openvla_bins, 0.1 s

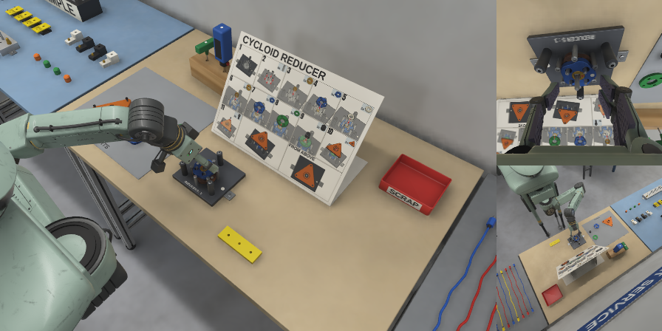R -116 -15 995, 36 31 88, -69 -55 47, 66. Base. Camera 831, -2 -64 -77

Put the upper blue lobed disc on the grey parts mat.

128 129 129 128 128 128 141 128 128 128
